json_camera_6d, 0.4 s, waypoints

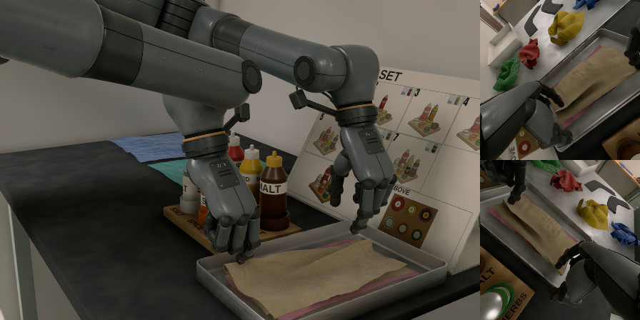R -21 121 794, -17 83 53, 58 52 -63, 24, tips 17 19 123, 26 74 125, 6 44 75, -13 41 66. L 170 80 868, -16 83 54, -47 -54 70, 31, tips 16 -14 123, 26 -79 125, 6 -44 75, -13 -40 66. Base. Camera 390, 1 -96 -28
{"right": {"position": [-0.021, 0.121, 0.794], "rotation": [0.796, -0.197, 0.573, 0.580, 0.519, -0.628], "gripper": 0.024, "thumb": [0.017, 0.019, 0.123], "index": [0.026, 0.074, 0.125], "middle": [0.006, 0.044, 0.075], "ring": [-0.013, 0.041, 0.066]}, "left": {"position": [0.170, 0.080, 0.868], "rotation": [-0.868, 0.137, -0.478, -0.469, -0.543, 0.697], "gripper": 0.031, "thumb": [0.016, -0.014, 0.123], "index": [0.026, -0.079, 0.125], "middle": [0.006, -0.044, 0.075], "ring": [-0.013, -0.040, 0.066]}, "base": [0.000, 0.000, 0.000]}

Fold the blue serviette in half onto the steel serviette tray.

{"right": {"position": [-0.025, 0.121, 0.796], "rotation": [0.795, -0.196, 0.574, 0.581, 0.519, -0.628], "gripper": 0.023, "thumb": [0.017, 0.019, 0.123], "index": [0.026, 0.074, 0.125], "middle": [0.006, 0.043, 0.075], "ring": [-0.013, 0.041, 0.066]}, "left": {"position": [0.170, 0.075, 0.865], "rotation": [-0.868, 0.136, -0.478, -0.469, -0.543, 0.697], "gripper": 0.033, "thumb": [0.016, -0.013, 0.123], "index": [0.026, -0.079, 0.125], "middle": [0.006, -0.043, 0.075], "ring": [-0.014, -0.040, 0.066]}, "base": [0.000, 0.000, 0.000]}
